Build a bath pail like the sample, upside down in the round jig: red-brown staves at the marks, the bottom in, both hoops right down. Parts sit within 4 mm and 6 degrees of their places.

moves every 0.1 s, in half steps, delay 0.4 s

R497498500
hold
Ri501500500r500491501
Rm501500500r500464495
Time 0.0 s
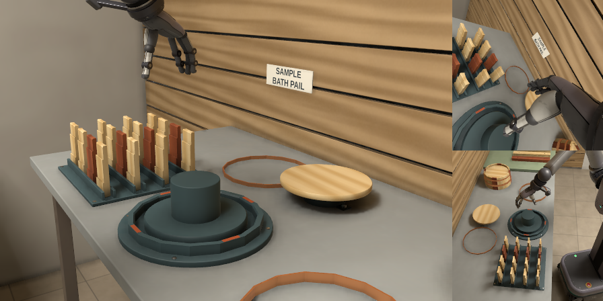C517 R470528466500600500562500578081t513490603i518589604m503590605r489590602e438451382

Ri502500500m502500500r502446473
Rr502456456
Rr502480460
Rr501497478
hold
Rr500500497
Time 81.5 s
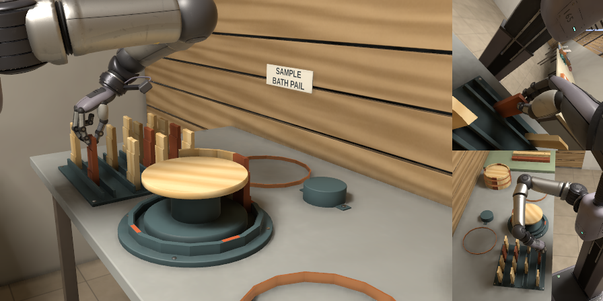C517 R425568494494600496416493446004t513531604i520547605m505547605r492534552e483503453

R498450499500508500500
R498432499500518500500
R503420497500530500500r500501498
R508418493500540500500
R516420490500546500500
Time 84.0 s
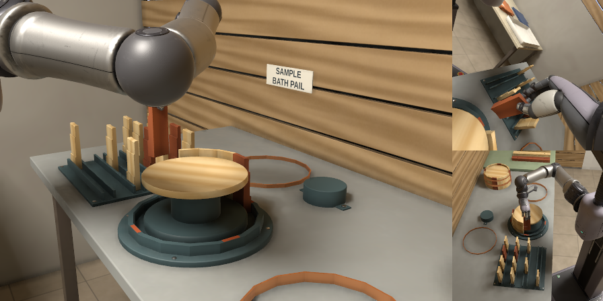C517 R466547471495600505430493571004t513530604i520547605m505546605r492536546e474519382

R499522502
hold
hold
hold
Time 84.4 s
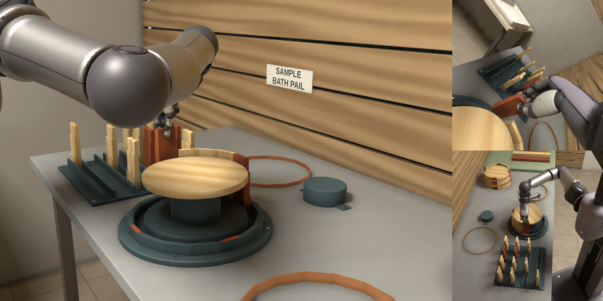C517 R468560470496600506445493583004t512530604i519547605m505546605r492536546e470521378

R494498498495494496500
R492498494492488494500
R498500486
R505502481497494497500
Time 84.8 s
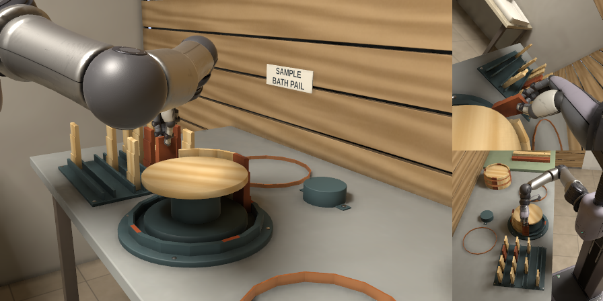C517 R468562470496600506446493584004t512530604i519547605m505546605r492536546e470521378

R509502482
R509502489
R507502495498502499500
R504502501498504499500
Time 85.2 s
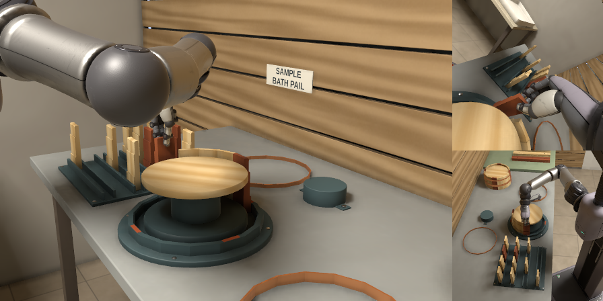C517 R468562468498600503441497581004t512530604i519547605m505546605r492536546e470521378

hold
hold
hold
hold
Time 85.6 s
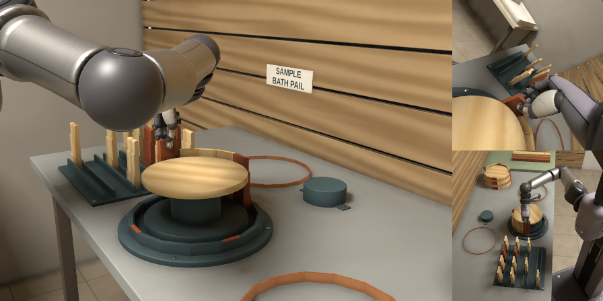C517 R470562466499600502442497581004t512530604i519547605m505546605r492536546e469521377

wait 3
R499504502500500503500
R499508502
R499512502
R499514502
R503512500503502503500
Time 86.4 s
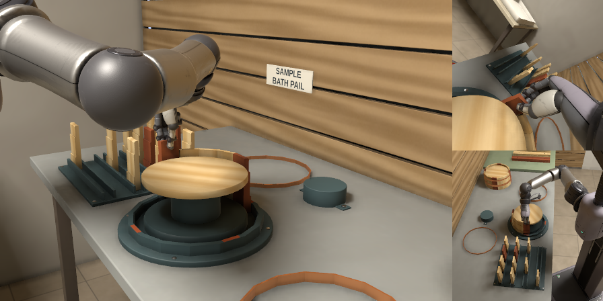C517 R470562467498600502442497582004t512530604i519547605m505546605r492536546e469521377

R504508498505502504500
R504504498505502504500
hold
hold
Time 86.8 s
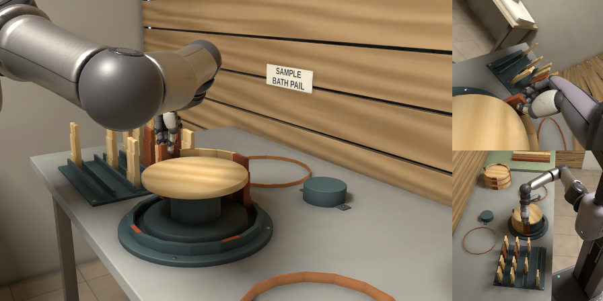C517 R470565467497600503443496582004t512530604i519547605m505546605r492536546e469521377

hold
R499506502t500506498i500497499m500498499
R499512502t500499500i500499500m500499500
Rt500498500i500502500m500502500
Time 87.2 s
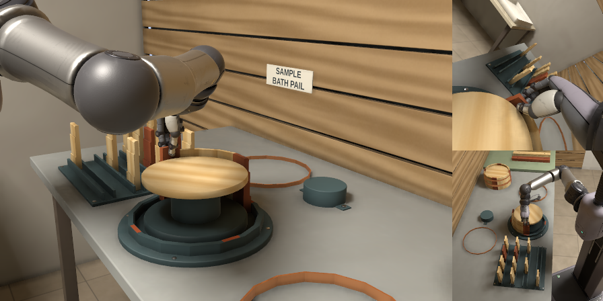C517 R471566466495600505443493582004t512530604i519547605m505546605r492536546e468522376

R497506500t500497500i500503500m500503500
Rt500497500i500504500m500504500
R497498500t500494500i500506500m500507500r500499502
R497476503501494498500t500493500r500499504
R494454508501486498500t500493500i500504500r500499504
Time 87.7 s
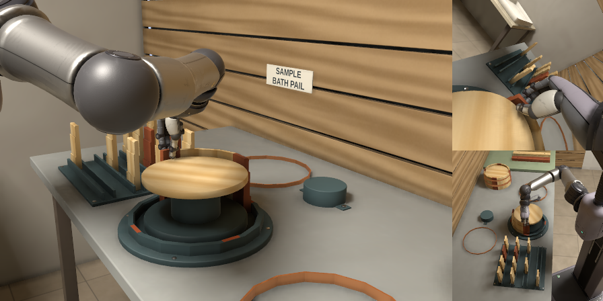C517 R471567466495600505444493582007t512528605i520548605m505548606r492536546e468522376

R476452524500474500500t500497500r500499505
R453464542500464500500t500501500r500499505
R437482557500458500500
R430492562500454500500
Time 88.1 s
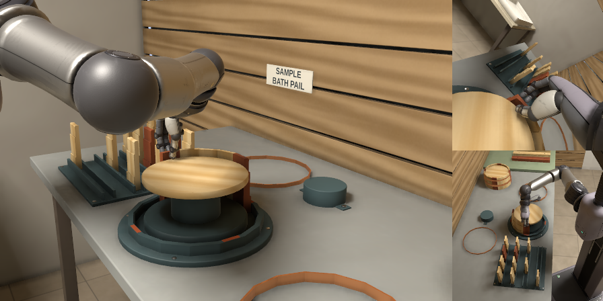C517 R470565466496600505442493581018t512523604i520554605m505555605r492535549e469522376

R429498563500454500500r500500501
R429500563500454500500
R428500565500456500500
R428500565500456500500
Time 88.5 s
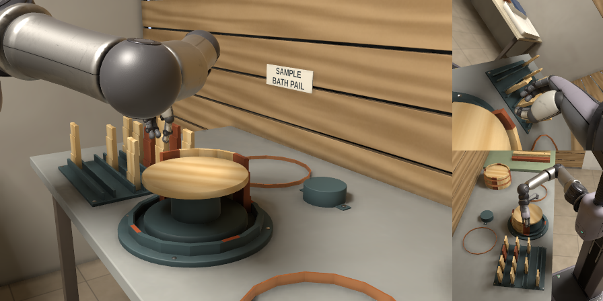C517 R463559473495600504426493567020t512523604i520555605m505555606r492534554e478516387

R429500563502456501500
R429498563502454501500
R429498563502454501500
R428498565500454500500
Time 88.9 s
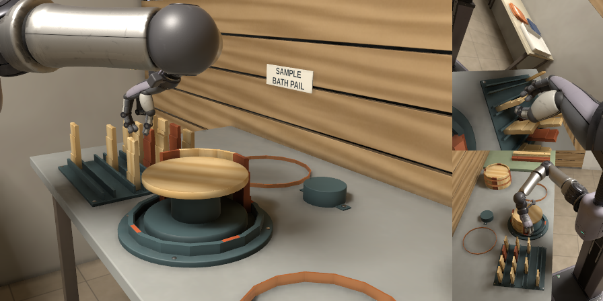C517 R450559484494600502410494544020t512523604i520555605m505555606r492534555e487505407

R426500564500456500500
R427500562500456500500
R427500562502454501500e467500617
R427500562502454501500e457508617
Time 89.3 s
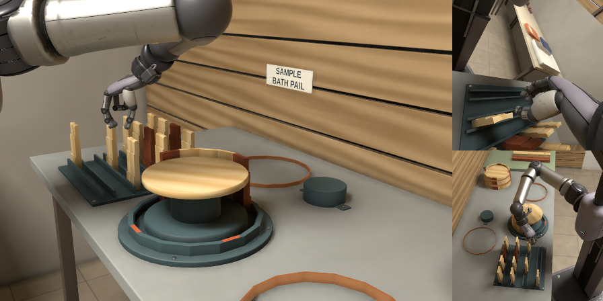C517 R438559495493600501402493517020t512523604i520555605m505555606r492534555e488498430

R427498562502454501500e449514615
R427498562501456498500
R427498562501456498500
R428504561500456500500
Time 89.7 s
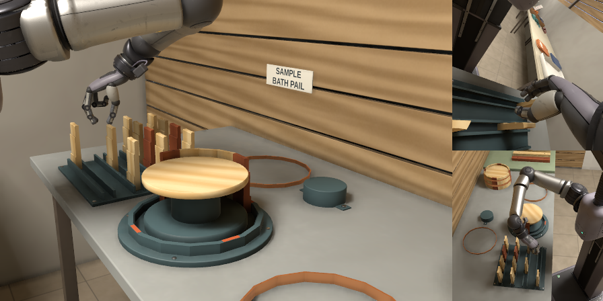C517 R426559506493600498401493490020t512523604i520555605m505555606r492534555e482497452

R441520548502460501500
R458538533502466501500
R478542518
R491536505500490500500
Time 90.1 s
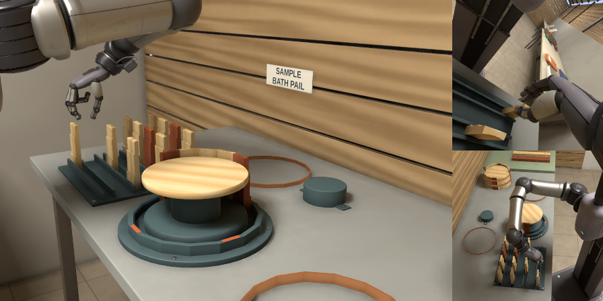C517 R413559517494600497407493463020t512523604i520555605m505555606r492534555e470499471

R497522500
hold
hold
hold
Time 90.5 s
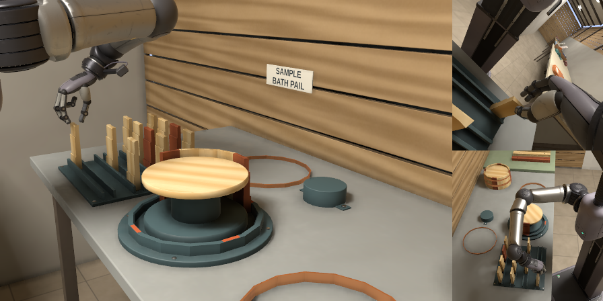C517 R406565523494600496416493447020t512523604i520555605m505555606r492534555e463504479

hold
hold
R500498497
hold
hold
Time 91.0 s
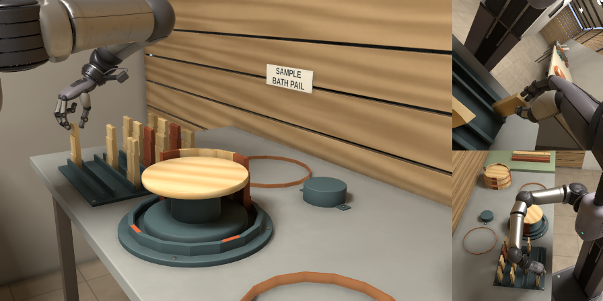C517 R406567523494600496416493446020t512523604i520555605m505555606r492534555e462504480

hold
R497504497t500504500i500495500m501495500
R495508496501502498500t500505500
Ri500494500m500494500
Rt500504500i500494500m500494500
Rt500504500i500494500m500494500
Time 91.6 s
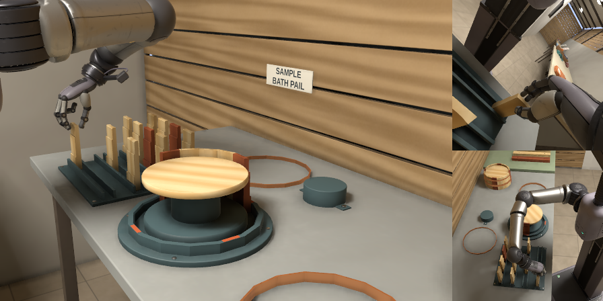C517 R406567523494600496416493446018t512524604i520555605m505555606r492534555e463504479

Rt500504500i500494500m500494500
Rt500501499i500497499m500498499
Rt501506498m499498498
Rt501511496i499496498m499496497r500500498
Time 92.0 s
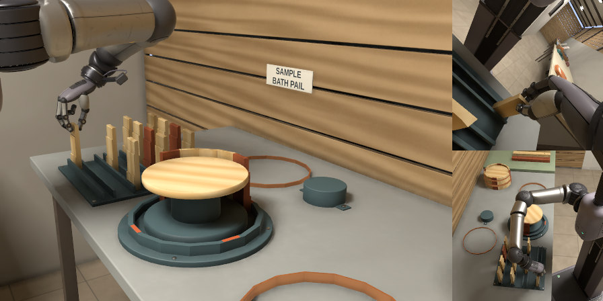C517 R406568523495600496416493447006t512528605i520548606m506547606r492534555e463504479

Rt502513496
Ri498495498m500495498r500500497
Ri498494498
Rr500500498
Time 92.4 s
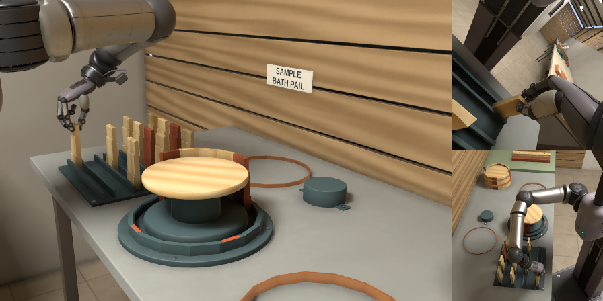C517 R406568523494600496416493447004t512529604i520546606m505546605r492534555e463504479

R498496499t501511497r500500498
R498486499
R498472499r500500498
R498446499502506501500
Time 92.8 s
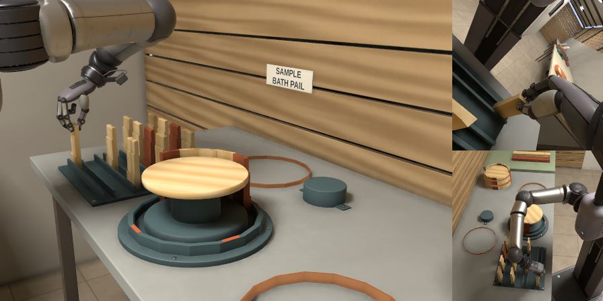C517 R406568523494600496416493447004t513530604i520546606m505546605r492534552e463504479

R500422497500512500500r500500498
R507398488500524500500e530450463
R516386477500532500500
R535390456500538500500r500501499
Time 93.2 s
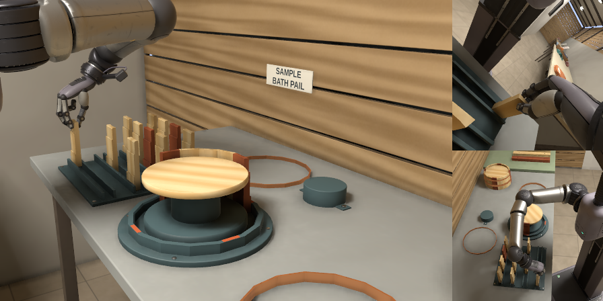C517 R406564523494600497415493447004t512530604i520546606m505546606r492534550e463502479

R552404439500540500500
R567432420499540502500
R575458409499540502500
R580478403499540502500r499501499
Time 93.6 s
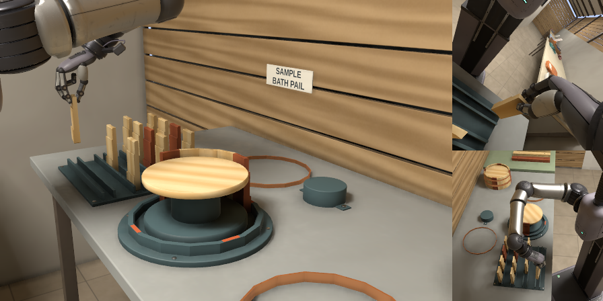C517 R409546519494600498407494463004t512530604i520546606m505546606r492534548e470492470

R584490401498540499500e552520342
R584496401498540499500e539538339
R583500400498540499500
R582500401497540500500
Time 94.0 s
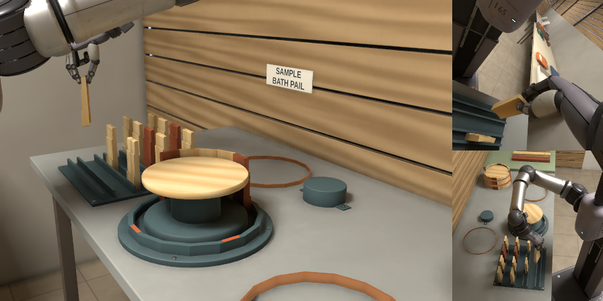C517 R422537505493600500401493487004t512530604i520546606m505546606r492535547e482488446

R582502401500540500500
R583506403500540500500
R582516404498540499500
R577538410497540500500
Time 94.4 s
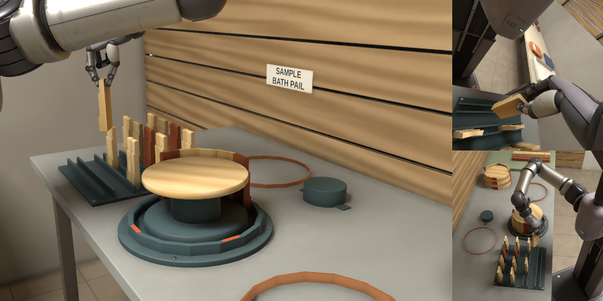C517 R438536487493600501401493511004t512530604i520546606m505546606r491536547e488496417

R567564423497540500500
R551588443497538500500
R533602462498536499500
R516594480498526499500
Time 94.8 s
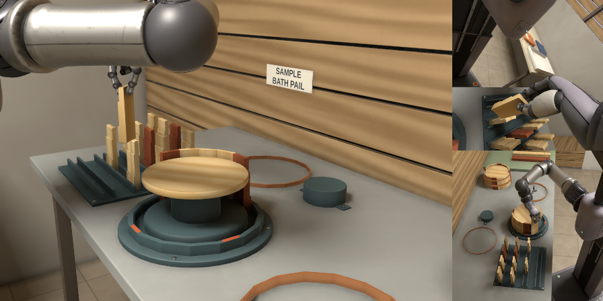C517 R452539470493600503407492535004t512530604i520546606m505546606r491536547e481512392

R506574492498516499500
R501544498
R499522502
hold
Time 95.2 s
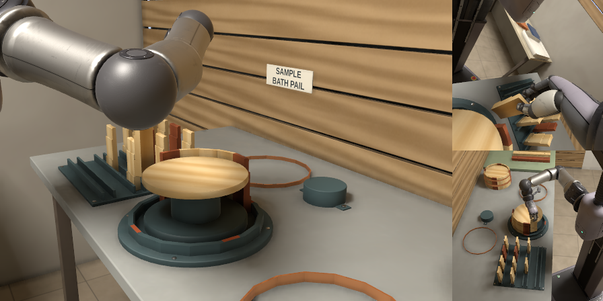C517 R459555462493600504417492555004t512530604i520546606m505546606r491536547e470523379

hold
hold
hold
hold
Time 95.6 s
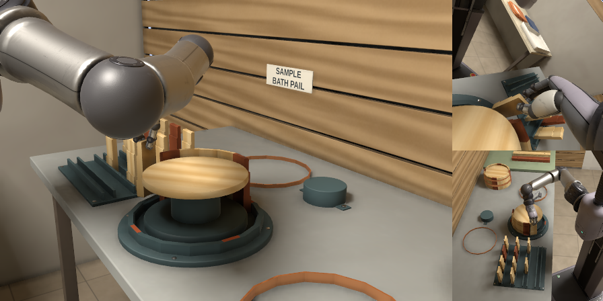C517 R460561462494600504418493557004t512530604i520546606m505546606r491536547e469524377

R499498504
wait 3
R497500497498496496500
R497502495497494495500
R505502491497494495500
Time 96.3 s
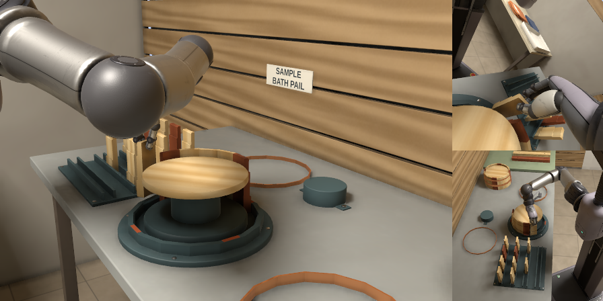C517 R460561462494600504418493557004t512530604i520546606m505546606r491536547e469524378

R513502487
R516502490
R512502494
R508502499500502500500
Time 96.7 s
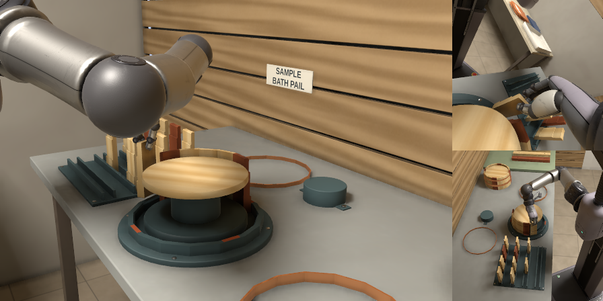C517 R460562461496600503417495555004t512530604i520546606m505546606r491536547e470523378

R504502501500504500500
hold
hold
Rt500511496
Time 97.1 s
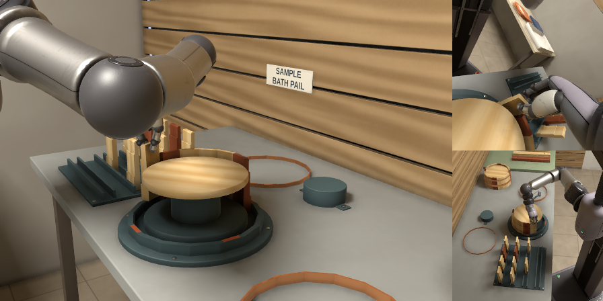C517 R462562460497600502416496554004t512530604i520546606m505546606r491536547e469524377

hold
hold
R499504502498500499500
R499508502
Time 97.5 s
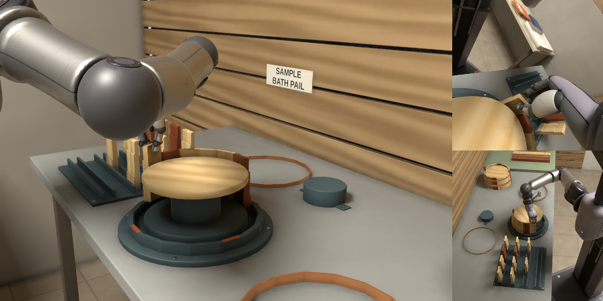C517 R463563460496600502417496556004t512530604i520546606m505546606r491536547e469524377

R499512502
R499514502499500502500
R501512498500502503500
R504508498503502505500
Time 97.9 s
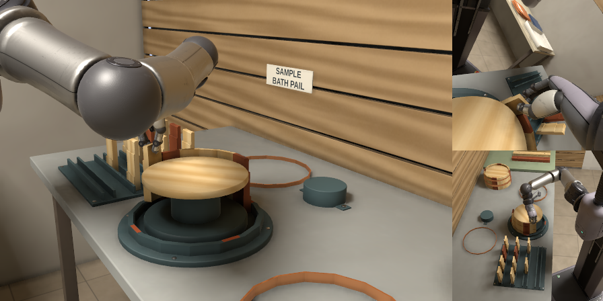C517 R463563460497600502417496556004t512530604i520546606m505546606r491536547e469524377

hold
hold
hold
R499506502t501508497i499496498m500496498
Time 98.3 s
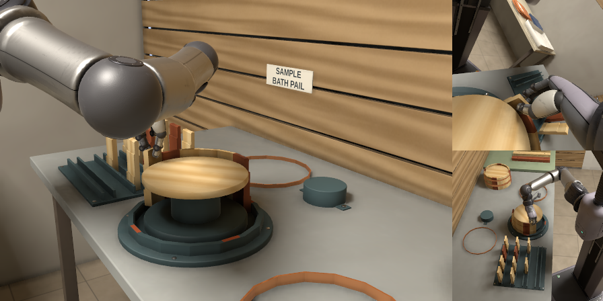C517 R463565459496600502417496556004t512530604i520546606m505546606r491536547e468524377

R499512502499500502500t500503499i500498499m500499499
Rt500499500i500501500m500501500
Rt500498500i500502500m500502500
Rt500497500i500504500m500503500
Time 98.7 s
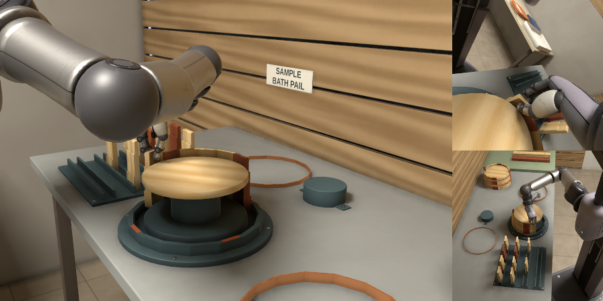C517 R463566459494600503418493556004t512530604i520546606m505546606r491536547e468524376

R499496502t500495500i500504500m500504500
R497476503500494500500t500492500i500508500m500507500r500499504
R494454511500486500500t501491501i500506500r501498505
R480452535500472500500t501498501r501498507
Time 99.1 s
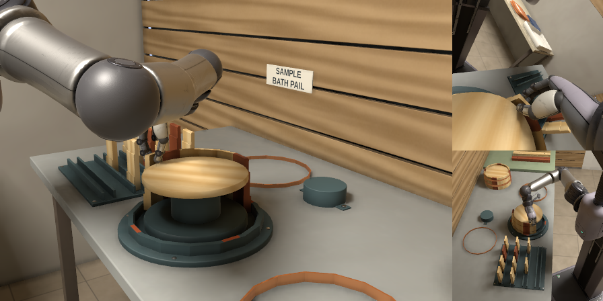C517 R463567459494600503418493556007t512529604i520548606m506548606r491536547e468524376

R464466561500462500500i500501500
R453484581500456500500t500503500r500500503
R450492591501454498500r500500502
R449496592501452498500
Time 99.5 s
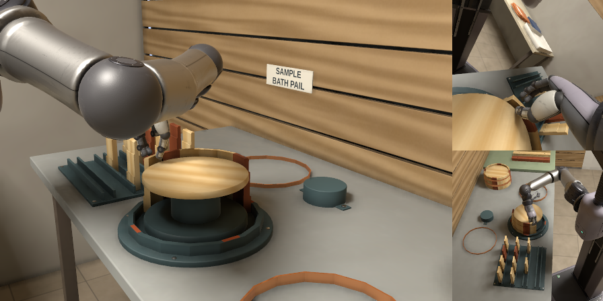C517 R463562460493600503415493552021t512521604i520555606m506555606r491534551e471522379

R449498590500452500500r500500501
R449500590500454500500
R447500591502454501500
R446500593503454500500e498462650
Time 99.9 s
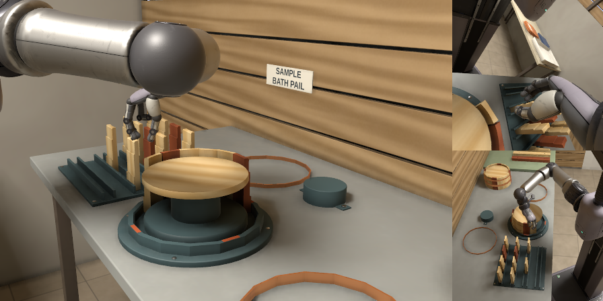C517 R455559474493600501404493528020t512523605i520556606m506556606r492533555e485508400

R446500590502452501500e486480645
R446500590502452501500
R446498590502452501500
R446498590503454500500
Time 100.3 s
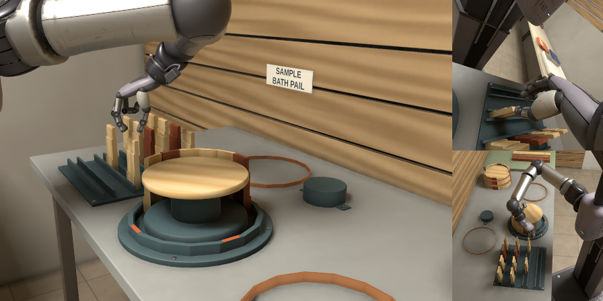C517 R447559489493600499400493500020t512523605i520556606m506556606r492534556e488497428

R447502586501454498500
R454520571500458500500
R465538554502464501500
R479542529502478501500
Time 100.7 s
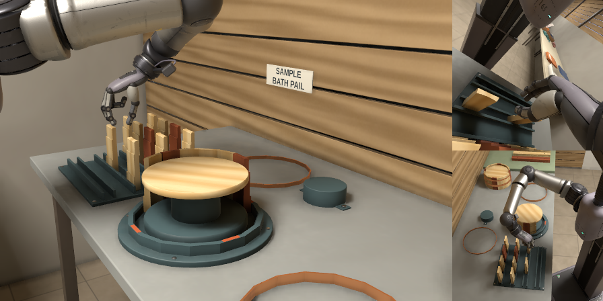C517 R438559505493600497405493471020t512523605i520556606m506556606r492534556e482495453

R490536512
hold
R498510499
hold
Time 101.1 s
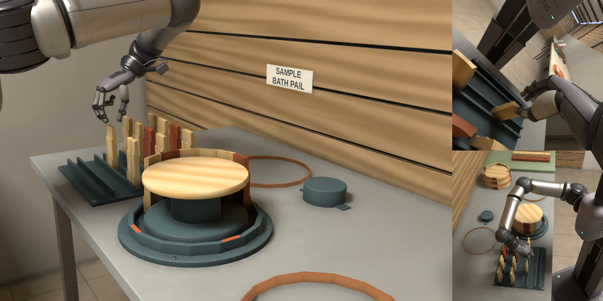C517 R430563517494600496415492448020t512523605i520556606m506556606r492534556e473499469

R498500499
hold
hold
hold
